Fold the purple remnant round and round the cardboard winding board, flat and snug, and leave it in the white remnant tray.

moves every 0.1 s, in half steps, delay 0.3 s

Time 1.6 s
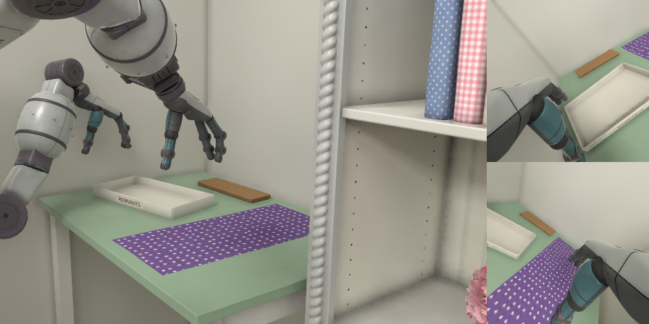C513 R471570560500600500570500571119t521486652i530630654m506630655e439479432 L397584665500600500430500428119t521513652i530370654m506370654e347616585

hold
B501498499
B502493496
B505487493
B507481489
B509475486
B511470483
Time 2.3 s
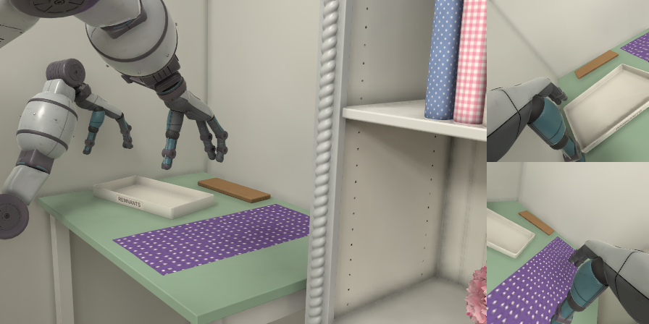C513 R473570558500600500571500571119t521486652i530630654m506630655e440479431 L399585664500600499430500429119t521513652i530370654m506370654e349616584

B512467481
B512466481
B512466481
B512467481
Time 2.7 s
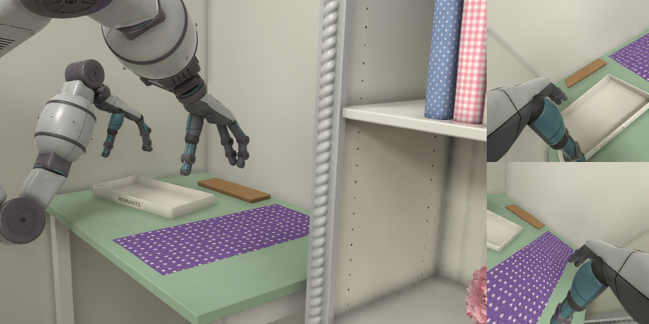C513 R486570545500600500574500567119t521486652i530630654m506630655e447479420 L417584653500600499427500432119t521513652i530370654m506370654e362616577

B511469482
B510472484
B508477487
B506483490
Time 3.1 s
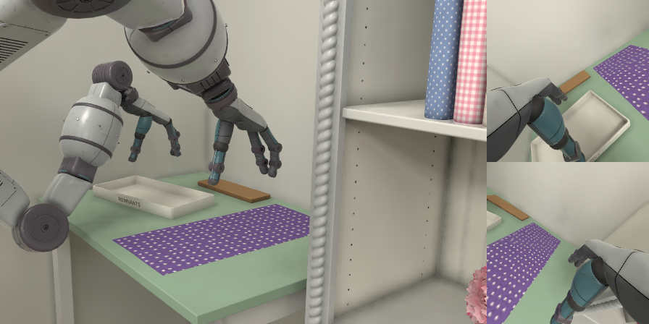C513 R502570526500600500578500563119t521486652i530630654m506630655e455479404 L440584639500600500423500437119t521513652i530370654m506370654e380616566

B504489493
hold
hold
hold
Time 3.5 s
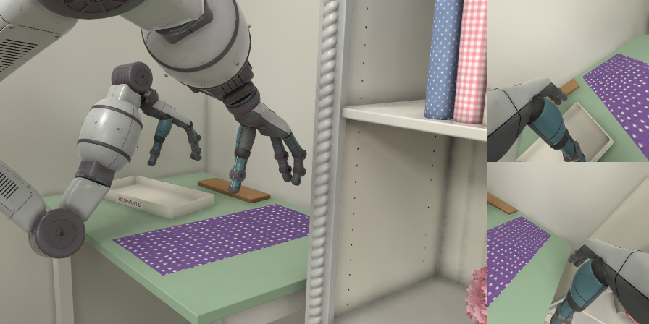C513 R512570514499600501580500560119t521486652i530630654m506630655e461479393 L454584629500600500420500439119t521513652i530370654m506370654e392616558

hold
hold
hold
R500496500 L500496500
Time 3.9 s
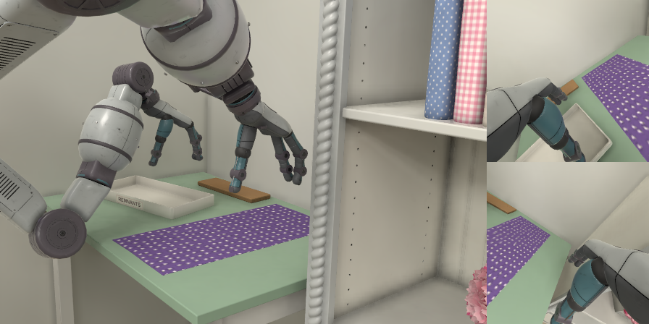C513 R512570514500600500580500560119t521486652i530630654m506630655e461479392 L454584629500600500420500440119t521513652i530370654m506370654e393616557

R499482502e499488497 L499482502e494488511
R499464502501500498500e497472497 L499464502501500498500e490472515
R500448500e495458496 L500448500e489460517
R499442497e493452497 L498442499e493454519
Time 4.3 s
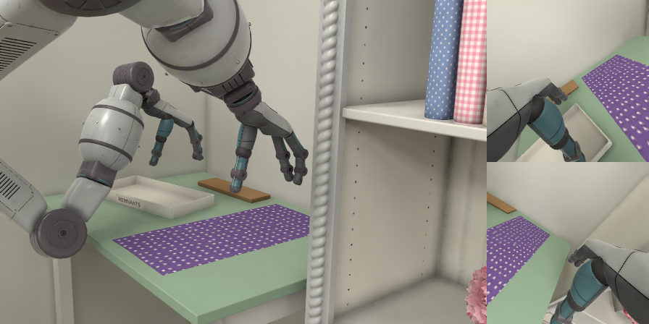C513 R512569514500600500580500560119t521486652i530630654m506630655e461479392 L454584628500600500420500440119t521513652i530370654m506370654e393616557

R498448499e494450500 L500448500e493454512
R500456500e495450502 L500456500500500500500e489456507
R502458501e495450502 L500458500e487456506
R500460500501500498500e495448502 L500458500e486456503
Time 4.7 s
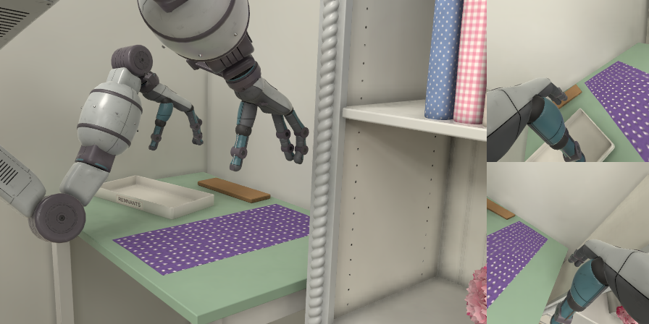C513 R512557514501600501580499560119t521486652i530630654m506630655e460471391 L454572628501600500420501440119t521514652i530370654m506370654e392607561

R498462499e494448504 L500462500e482456502
R500462500500500500500e497446507 L500464500e480456503
R502474501499500502500e500446513 L500478500e472462500
R500498500e505464515 L497500501497500501500e471480498
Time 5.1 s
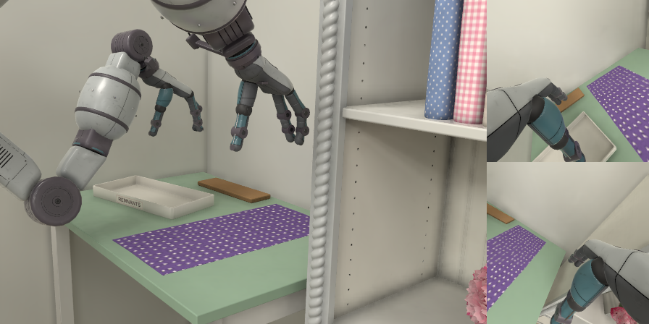C513 R512548514501600501580498560119t521486652i530630654m506630655e459460392 L454562628501600500420501440119t521513652i530370654m506370654e389598562

R499510502499500502500e505488508 L499512502e481496499
L500510500e495504502
R503498499
hold
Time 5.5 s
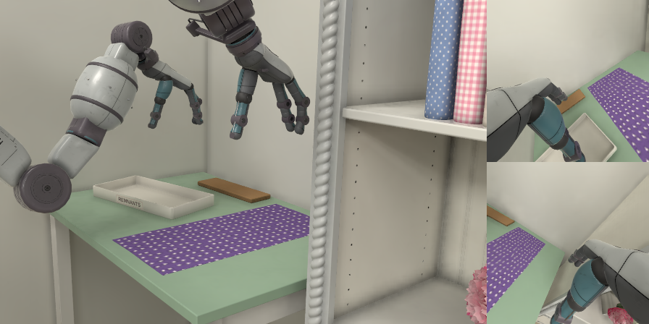C513 R512544514500600500580500560119t521486652i530630654m506630655e459449394 L454559628500600500420500440119t521514652i530370654m506370654e384590563

hold
Re503514493
Re509540482
Re513556477
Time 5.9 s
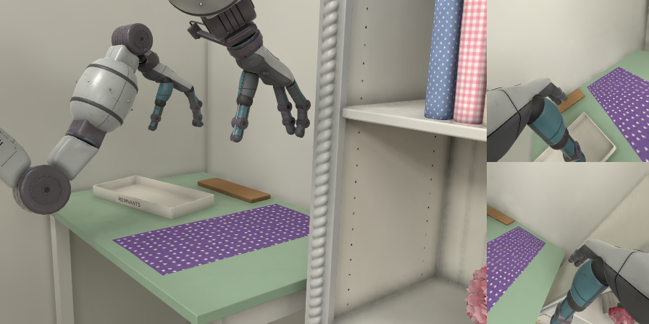C513 R512545514500600500580500560119t521486652i530630654m506630655e459449394 L454560628500600499420500440119t521514652i530370654m506370654e383590563

Re512556479
Re511554483
Re509550486
Re507548486
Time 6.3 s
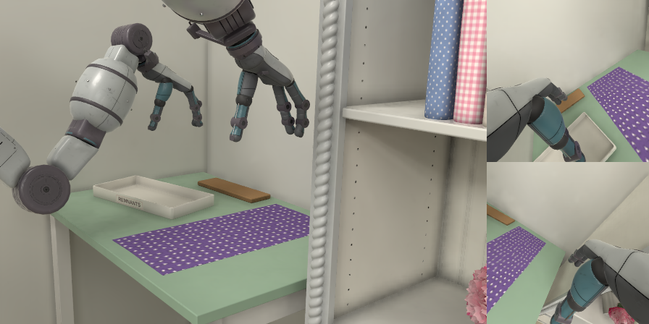C513 R512545514500600500580500560119t521486652i530630654m506630655e461457391 L454560629500600499420500440119t521513652i530370654m506370654e383590563

R499498502e507544488
Re508546490
Re507538494
Re505534493
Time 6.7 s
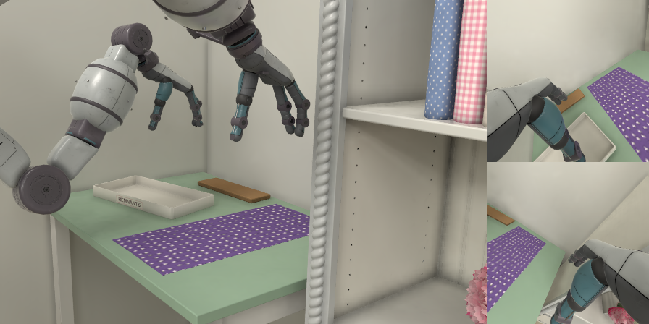C513 R512545514500600500580500560119t521486652i530630654m506630655e463467388 L454560628500600499420500440119t521513652i530370654m506370654e383590563

Re505536493
Re504532495
Re504530495
Re505532498
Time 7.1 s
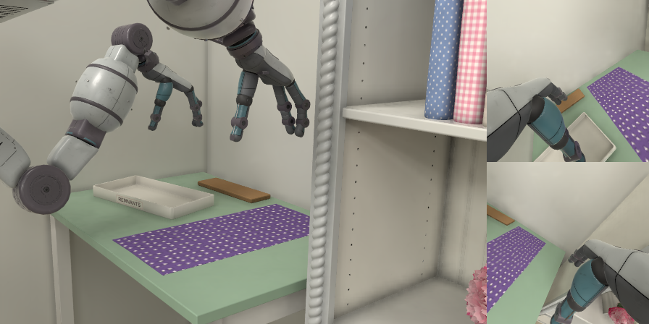C513 R512545514500600500580500560119t521486652i530630654m506630655e464476386 L454560628500600499420500440119t521513652i530370654m506370654e383590563

Re504528495
Re505526498
Re503524499 Le502502501
Re500524500
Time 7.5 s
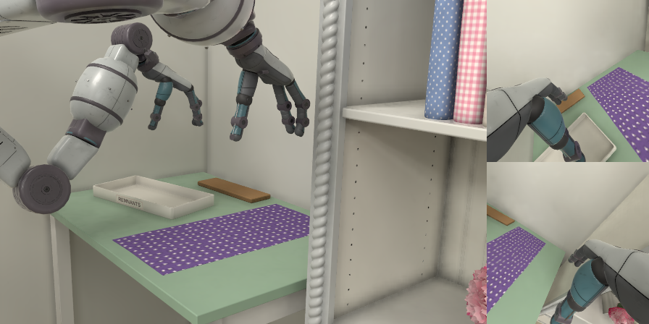C513 R512545514500600500580500560119t521486652i530630654m506630655e465483385 L454559628500600500420500440119t521514652i530370654m506370654e383590563

Re502520501
Re502522501
Re503526499
R499500502e502522501
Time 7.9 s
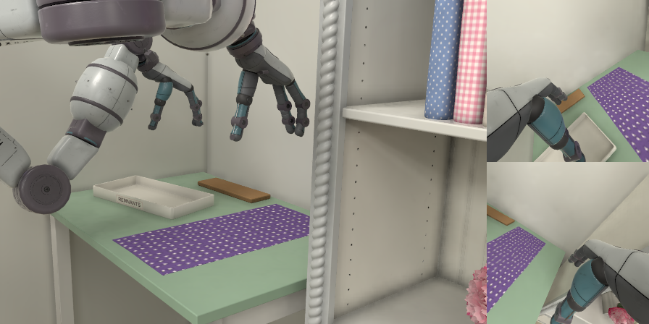C513 R512544514500600500580500560119t521486652i530630654m506630655e466488385 L454559629501600500420500440119t521514652i530370654m506370654e383590563

Re503522503
Re501518498
Re502522501
hold
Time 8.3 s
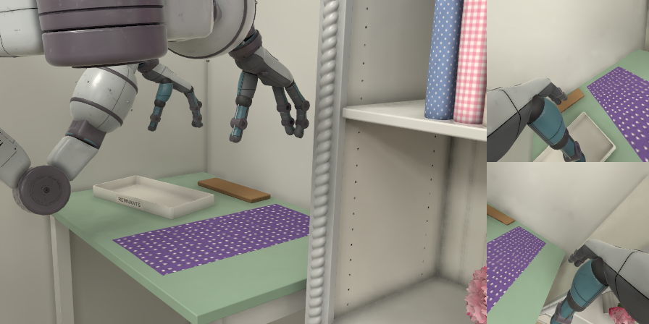C513 R512545514500600500580500560119t521486652i530630654m506630655e466494385 L454559628500600499420500440119t521513652i530370654m506370654e383591563

hold
hold
hold
hold
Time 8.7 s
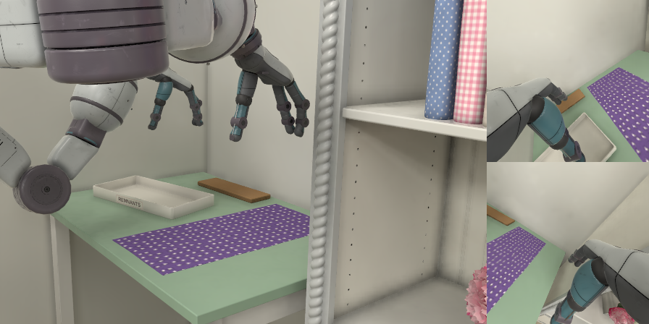C513 R512545514500600500580500560119t521486652i530630654m506630655e467497385 L454559628500600500420500440119t521513652i530370654m506370654e383590563

hold
E504501
E524506
E553513
E581519
E592522
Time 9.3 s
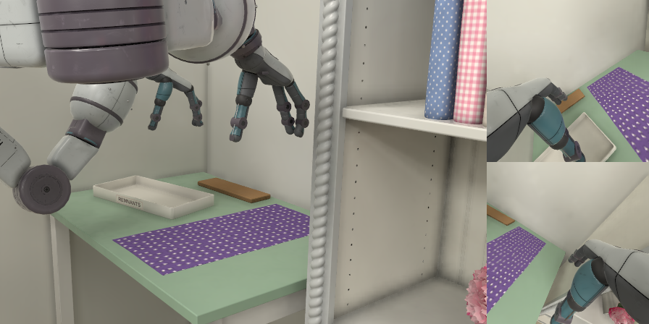C513 R512545514500600500580500560119t521486652i530630654m506630655e467497385 L454559628500600499420500440119t521514652i530370654m506370654e383590563

E582520
E554513
hold
hold
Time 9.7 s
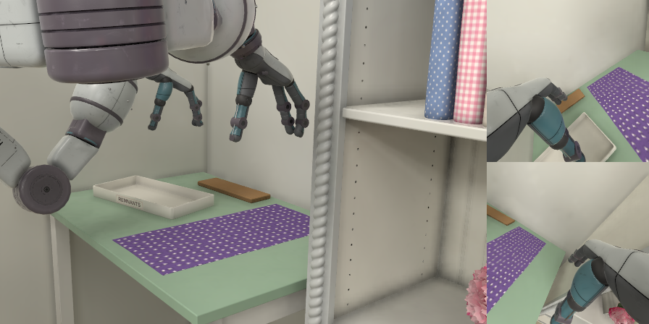C513 R512545514500600500580500560119t521486652i530630654m506630655e467497385 L454559628500600499420500440119t521514652i530370654m506370654e383590563

hold
hold
hold
hold
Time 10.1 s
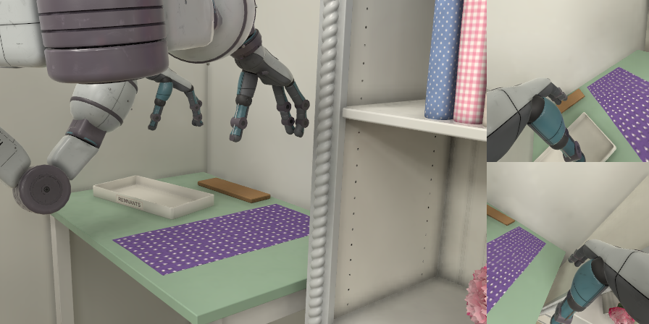C513 R512545514500600500580500560119t521486652i530630654m506630655e467497385 L454559628500600499420500440119t521513652i530370654m506370654e383590563

R497502497t500501501i500499501m500498500 L507506510t500499500i500501500m500502500e488504522
R493504493t500505501i500495501m500495500 L512514522t500496501i500505501m500505500e475506547
R489510488t500508501i500492501m500492500 L521526543501498501500i500505501e464508568
R485514484t500511501i500491500m500490500e485496481 L530536559500496500500t500495501i500504501m500505500e459504583
R481516479t500512501i500495499m500489500e481492476 L538544571t500491502i500505501m500501500e452498595
R481516476i500497498m500489500e480492475 L542548578499496499500t500498500i500501500m500501500e447490605
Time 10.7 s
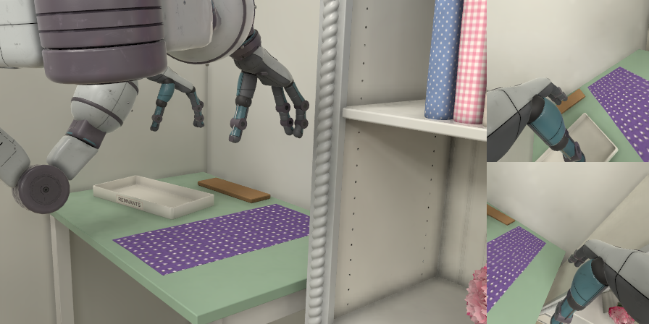C513 R511545513500600500580500560119t521487652i530627655m506628654e466497384 L455561630500600500420500440119t522512652i530373654m506372654e381591568

R480518475i500496499m500489500e480496475 L543550583m500501500e445480606
R480518475t500501498i500493499m500489500e478500476 L543550583500496497500e448472604
R478518476t500504499i500491500m500489500e478500476 L543548583e453464600
R478520476499498501500t500508500i500490500m500489500e480502478 L542550581500496497500e462460586
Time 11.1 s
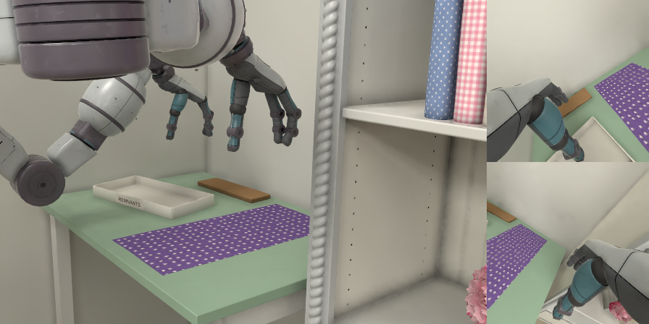C513 R507549509500600500580500560093t522502655i530616655m506615654e462496379 L463569645499600500422499438107t522505654i530378655m506376654e371590588

R480518475t500510500i500489500m500490500e478506476 L542548581e486462556
R481518474t500511500i500489500m500495500e477508475 L544546581502496496500e507464534
R481520474t500510500i500495500m500496500e476510476 L544550579502496496500e514464528
R481518476t500509500i500495500 L542550576e522462521
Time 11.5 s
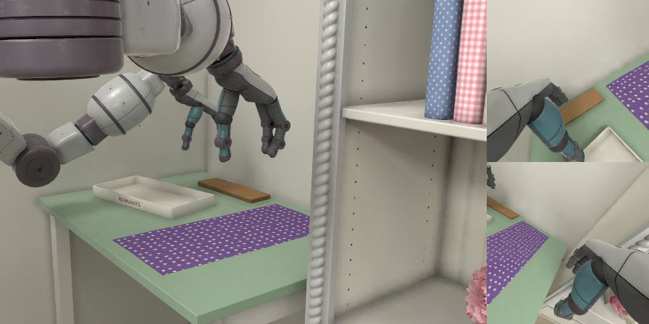C513 R503553503500600500580500560077t522506653i530606655m506601655e458496374 L473580662498600500423498436110t522507653i530377655m506377654e362582609

R480518478t500503500i500496500m500497500 L539554570502498496500e526466511
R480518478t501517497i500485498m500493498 L534560558
R481518479t500500499i500499500m500501500 L525566539503498497500
R484514482t500499500m500502500 L519564524
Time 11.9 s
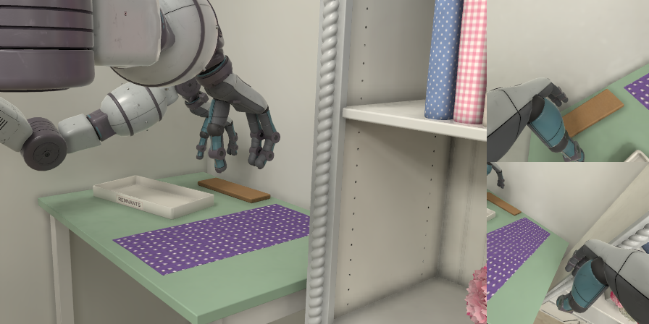C513 R498557498500600500580500560057t522519654i530597655m506595654e453498369 L482591680498600499425498434110t522507653i530377655m506377654e366573616

R488510487 L512552510
R493506490 L507534505
L503518500
hold
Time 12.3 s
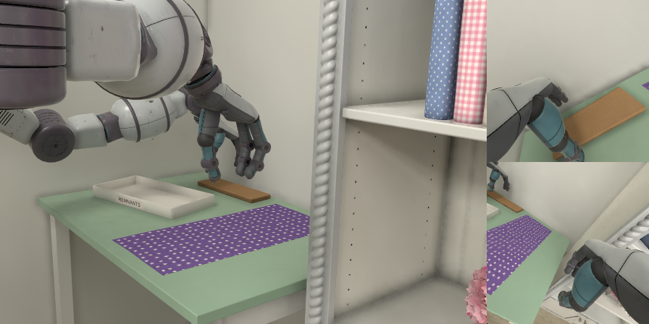C513 R494560494500600500580500560048t522524652i530591654m506593654e448501365 L488605689499600499425499433110t522507653i530377655m506377654e371568616

hold
hold
L501512499
L503526497
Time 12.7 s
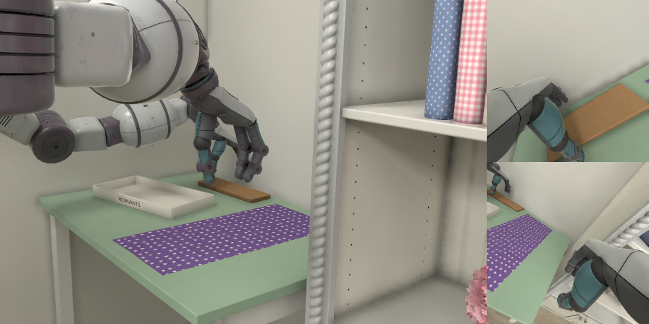C513 R493561492500600500580500560052t522522653i530594655m506594654e447502364 L489610690500600500425500433110t522507653i530377655m506377654e371569615

L504538496
L504538496
L501534499
L500526500
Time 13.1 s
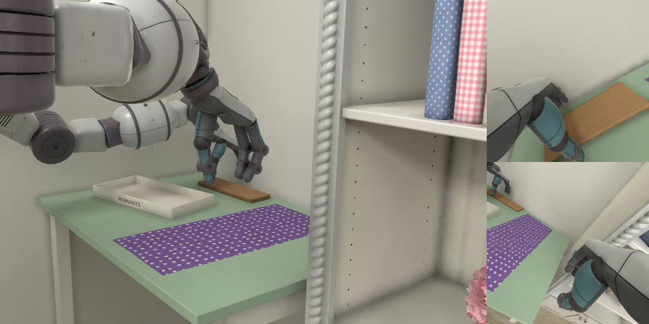C513 R493561492500600500580500560052t522522653i530594655m506594654e447502364 L489612689500600500425500433110t522507653i530377655m506377654e372569615

L500514500
hold
L499506499
hold
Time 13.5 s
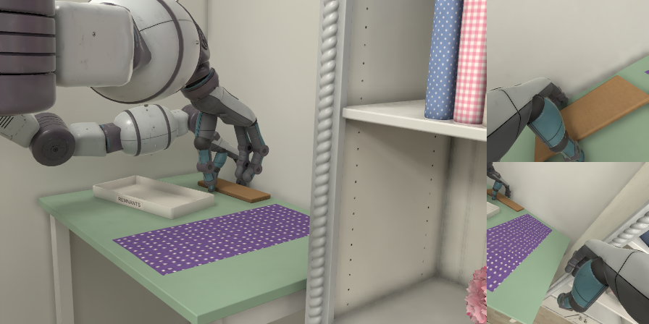C513 R493561492500600500580500560052t522522653i530594655m506594654e447502364 L490619689500600500425500433110t522507653i530377655m506377654e372570614

Lt500497500i500501500m500502500
L499502499t500494500i500505500m500506500
L499498499t500494500
Lt500494500i500504500m500506501
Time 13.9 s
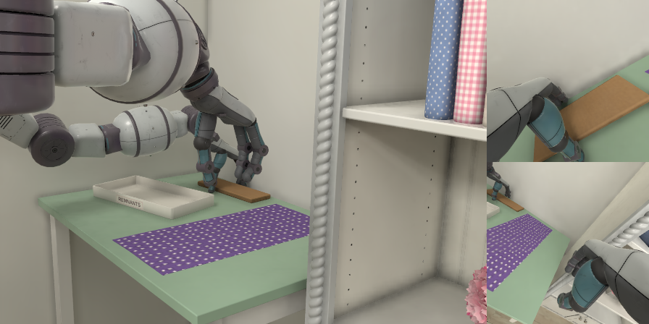C513 R493561492500600500580500560052t522522653i530594655m506594654e447502364 L490619689501600501425501433110t522507653i530377655m506377654e372571613

L500498503t499494500i500504500m500506501
Lt499494500i500504500m500505500
L500500500t500494500i500504500m500505500
Lt500494500i500504500m500505500
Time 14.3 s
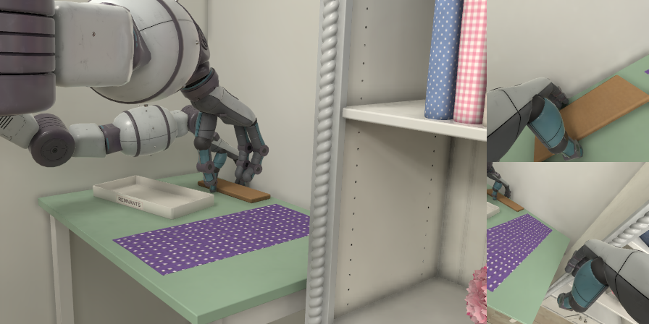C513 R493561492500600500580500560052t522522653i530594655m506594654e447502364 L490619689500600501425500433097t522500653i530382655m506382654e372571613

Lt500495500i500504500m500505500
Lt500495500i500504500m500505500
Lt500500501i500504500m500499500
L500498500i500499500m500499500
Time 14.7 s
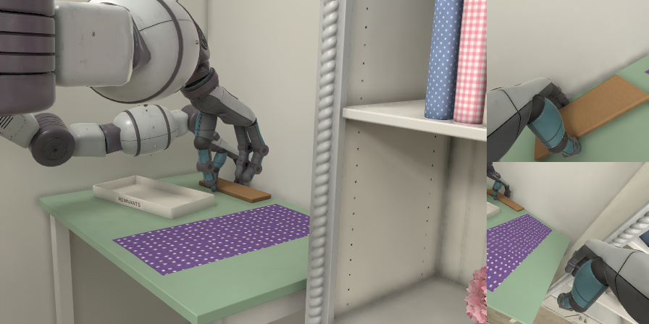C513 R493561492500600500580500560052t522522653i530594655m506594654e447502364 L490619689500600500425500433084t521493653i530388655m506389655e372570614

Lt500491500i500504500m500503500
Lt501482499i500509500m500506499
Lt501476498i500514500m500509499
Lt501478498
Li500515500m500509499
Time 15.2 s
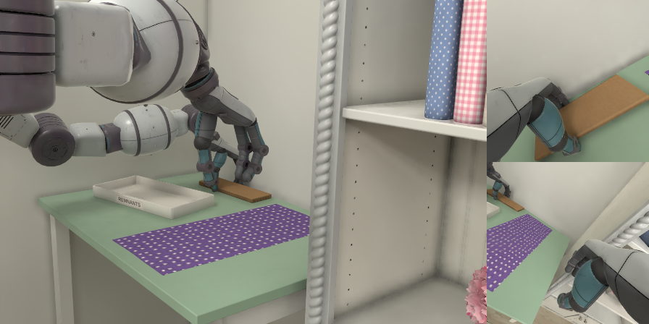C513 R493561492500600500580500560052t522522653i530594655m506594654e447502364 L490619689500600500425500433081t521491654i530390655m506389655e372570614

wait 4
L499500501
hold
hold
hold
L499488499
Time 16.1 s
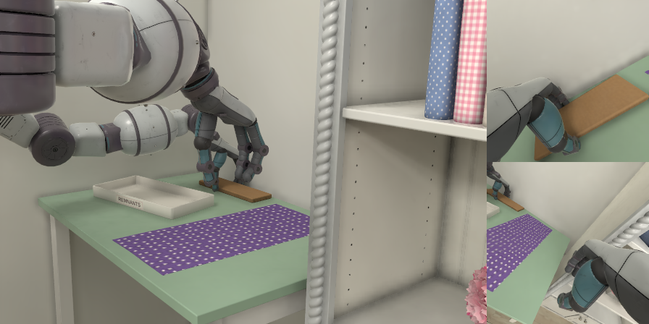C513 R493561492500600500580500560052t522522653i530594655m506594654e447502364 L490619689500600500425500433079t522490653i530390655m506390654e372570614

L499472499
L499454499
L497446494
L498446477499502501500
L501454456e490510498
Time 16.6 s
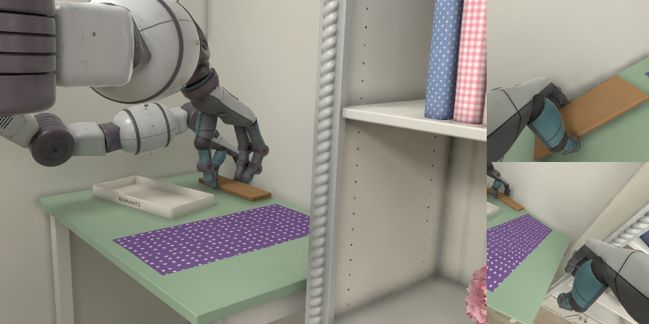C513 R493561492500600500580500560052t522522653i530594655m506594654e447502364 L489616689500600501425500433079t522490653i530391655m506390654e371570614

L506474429500504500500e477518502
L507492410e475528493
L507502401499504501500e483536478
L509502400497506500500e485530484
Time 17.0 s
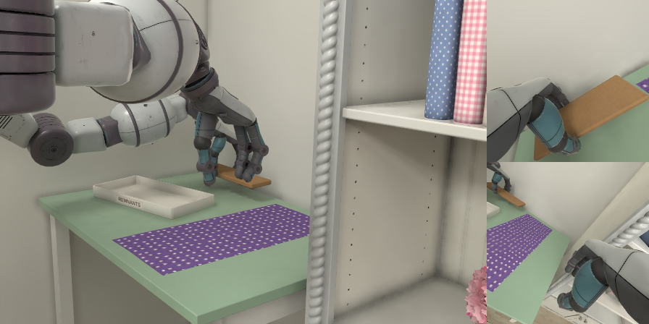C513 R493561492500600500580500560052t522522653i530594655m506594654e447502364 L489605684500600500425500434079t522490653i530391655m506390654e370571614

L509502400e482520495
L507500401499504501500e489520488
L509500403499506501500e497520479
L508502411e493508495
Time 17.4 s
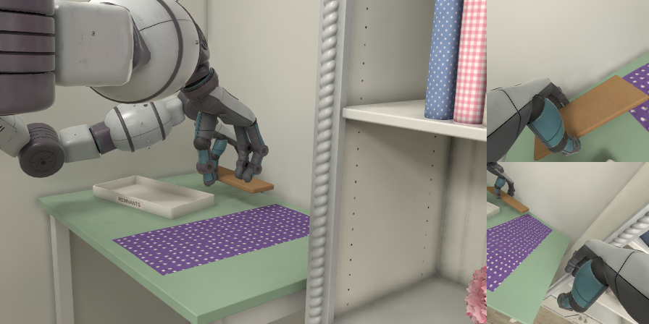C513 R493561492500600500580500560052t522522653i530594655m506594654e447502364 L491604663500600501423501437079t522490653i530391655m506390654e365578612

L507498437e493498507
L503502462499502501500
L501502483
L502500496
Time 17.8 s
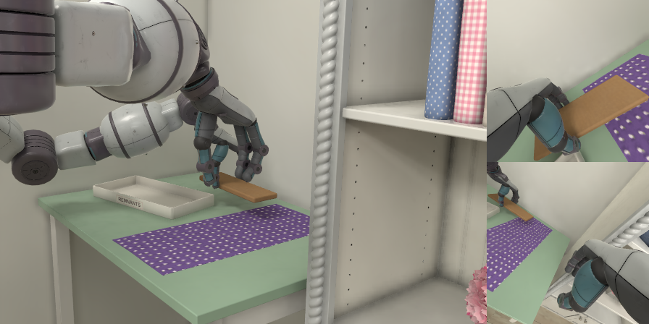C513 R493561492500600500580500560052t522522653i530594655m506594654e447502364 L492604643500600501421501439079t522490653i530391655m506390654e362581610

hold
hold
B499500500
B494497500
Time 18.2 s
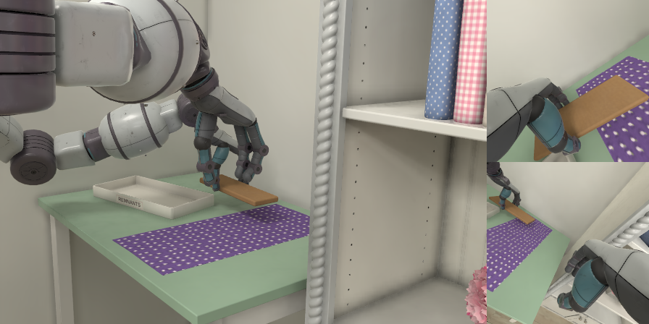C513 R493561492500600500580500560052t522522653i530594655m506594654e447502364 L493604637500600501420500440079t522490653i530391655m506390654e362582609

B485491500
B474485500
B464479500
Lt500478498i500514500 B455474500
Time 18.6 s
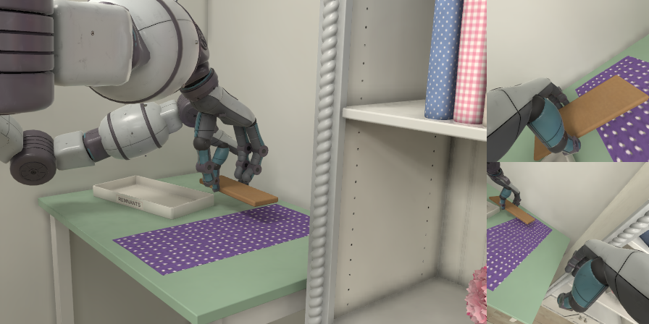C513 R493561491500600499580501560052t522522653i530594655m506594654e446502363 L492605636499600500420499440079t522490653i530391655m506390654e362582609

B450470501
B447468501
B446468501
B447469500
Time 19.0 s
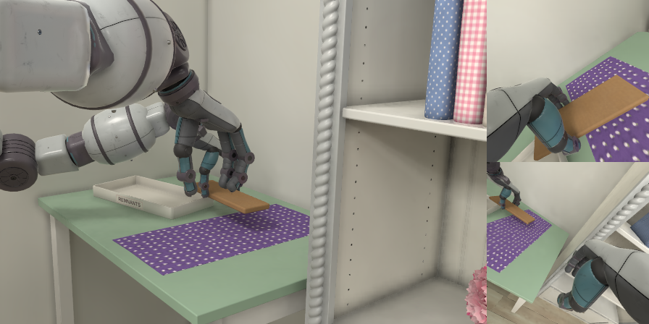C513 R485561473500600500580501560052t522522653i530594655m506594654e440502347 L484604618499600500420500440079t521490653i530391655m506390654e355582593

B450471500
B456474500
B464479500
B473484500
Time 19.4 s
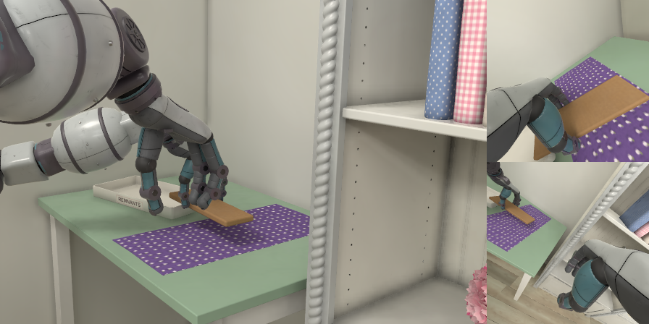C513 R475561448500600500580500561052t522522653i530594655m506594654e429502322 L474604593500600500420500439079t521490653i530391655m506390654e345582568

B484490500
B494497500
hold
hold
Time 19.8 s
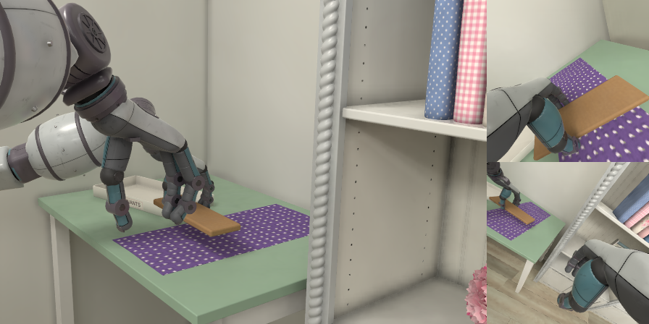C513 R468561431500600500580500561052t522522653i530594655m506594654e422502304 L467603577500600501420500439079t521490653i530391655m506390654e337582550

hold
hold
hold
hold
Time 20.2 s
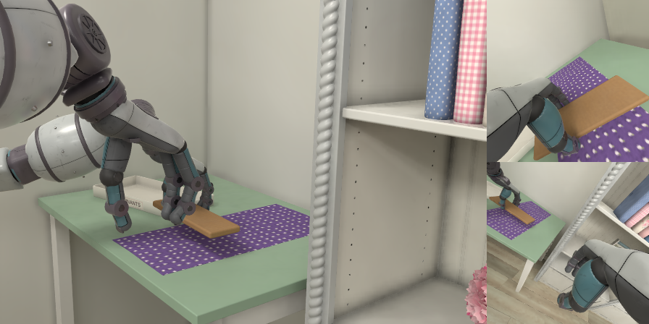C513 R468561433500600500580500561052t522522653i530594655m506594654e421502303 L467604578499600500421500439079t521490653i530391655m506390654e336582549

hold
hold
hold
R500500497
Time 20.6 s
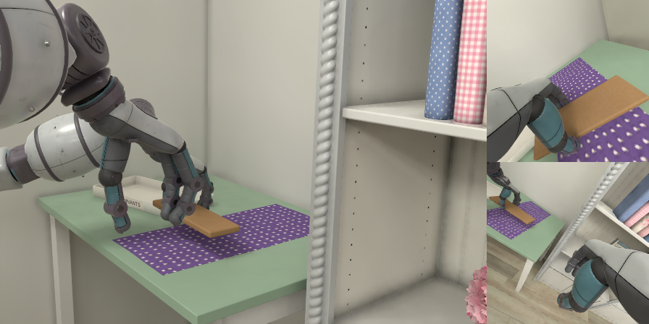C513 R468561432500600500580500560052t522522653i530594655m506594654e421502303 L467604577500600500420500439079t521490653i530391655m506390654e336582549

R503500494
R506500492500502500500
R508502490500504500500
R509502489
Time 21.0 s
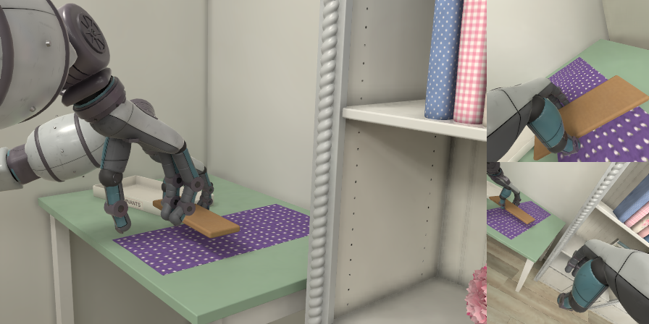C513 R468561432500600500580500561052t522522653i530594655m506594654e421502303 L467604577500600500420500439079t521490653i530391655m506390654e336582549

R511502485501504499500
R512502481501506499500
R512504478
R514506479500504500500
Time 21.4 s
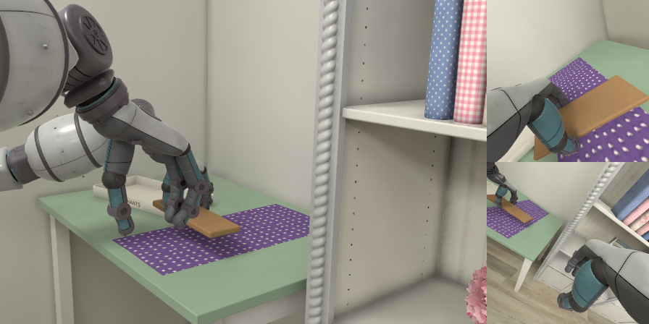C513 R470561429500600500581500559052t522522653i530594655m506594654e420503302 L467604577500600500420500439079t521490653i530391655m506390654e336582549

R515506478500506500500e482520489
R515506475501508499500e481526488
R517508474501508499500e479526486
R516512472501506499500e479524489
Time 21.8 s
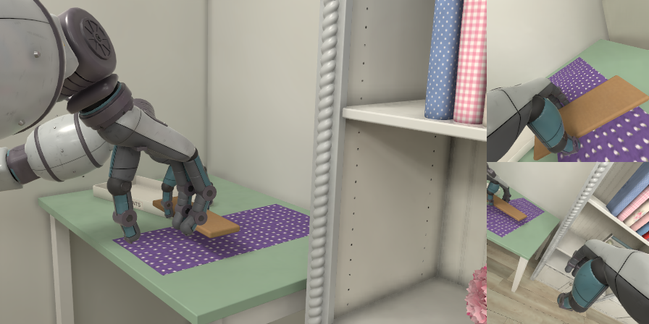C513 R472562425500600501583499556052t522522653i530594655m506594654e417505299 L467604577500600500420500439079t521490653i530391655m506390654e336582549

R516512472501506499500e479524489
R516514472503508500500e479530492
R515518475501508501500e481536491
R517516477503508500500e481538493
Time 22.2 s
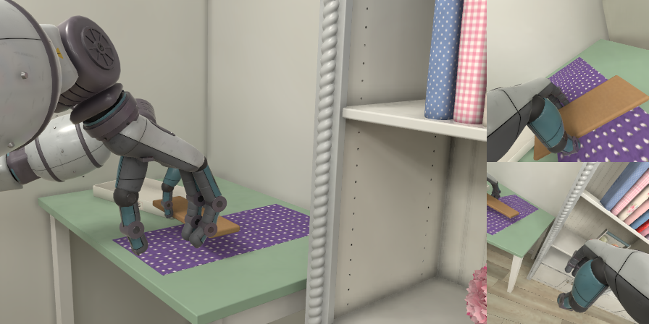C513 R476564419501600502586498551052t522522653i530594655m506594654e412510297 L467604577500600500420500439079t521490653i530391655m506390654e336582549

R514522477504508502500e478540493
R511524479504506502500e479546498
R511526485504506502500e482550501
R509530489506506503500e483550502
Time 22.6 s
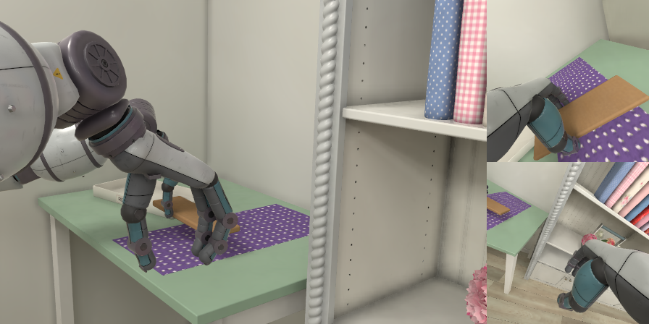C513 R479568414500600504589498546052t522522653i530594655m506594654e408518295 L467604577499600500420500439079t521490653i530391655m506390654e336582549

R509530495506504503500e484550503
R507534499506504503500e485560511
R505534506507504502500e485562513
R504534513508502503500e491560519
